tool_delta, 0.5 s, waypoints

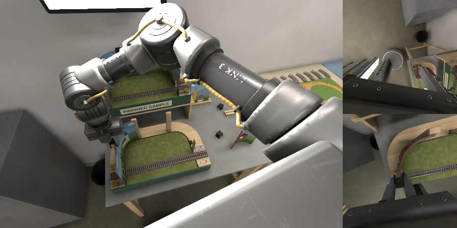R -220 554 298, 0 100 0, 97 0 25, 23. L -478 268 26, 0 100 0, 21 0 98, 110. Base. Head -23 52. Camera 766, 0 79 62, 100 0 0

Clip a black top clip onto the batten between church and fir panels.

R500500507500500501478 L500500500500500500500 B501500500 E505500
